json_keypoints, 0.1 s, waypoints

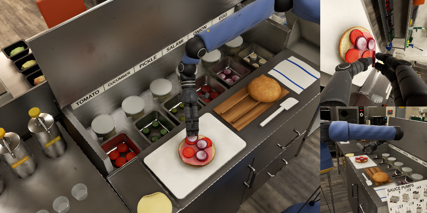R 725 187 229, -45 65 -61, -34 51 79, 4, tips 0 -13 177, 15 14 178, -15 12 178. Base. Camera 338 897 1369, 39 -51 -77, -84 -53 -7
{"arm": {"points": [779.6, 109.3, 302.1, 729.5, 181.3, 219.3, 721.3, 193.4, 238.2], "thumb": [0.0, -13.3, 176.6], "index": [15.2, 13.8, 178.4], "middle": [-15.2, 12.5, 178.4]}, "base": [0.0, 0.0, 0.000]}

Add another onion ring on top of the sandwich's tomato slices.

{"arm": {"points": [784.3, 156.1, 292.8, 724.3, 221.9, 211.6, 716.2, 231.0, 227.5], "thumb": [0.0, -10.6, 175.6], "index": [15.2, 11.8, 177.8], "middle": [-15.2, 11.3, 177.1]}, "base": [0.0, 0.0, 0.001]}
